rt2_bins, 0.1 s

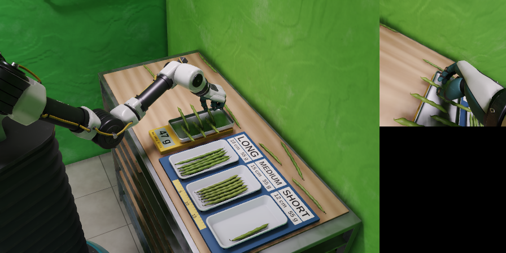R 648 -292 84, 9 19 -98, 89 -45 0, 14, tips 15 32 125, 24 61 125, 6 62 126, -10 40 66, -21 39 59. Base. Camera -281 -968 966, 59 49 -65, 64 -77 0

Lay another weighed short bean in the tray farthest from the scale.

0 128 128 122 127 127 126 207 128 126 128 128 130 128 128 131 128 128 128 128 128 128 128 128 128 128
